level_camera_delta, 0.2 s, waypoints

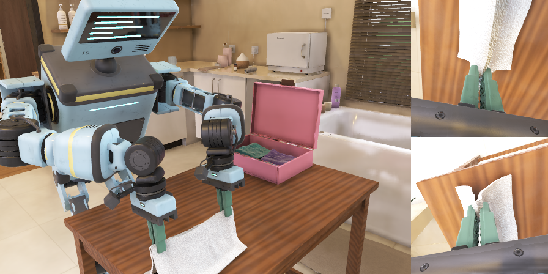R -115 463 651, 8 99 -9, -66 12 74, 5. L 41 463 793, 9 99 -9, -66 13 74, 5. Base. Camera 1287, -1 31 95, 100 3 0

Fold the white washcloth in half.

R515471531495499495495 L513471532495499495495 B500500500
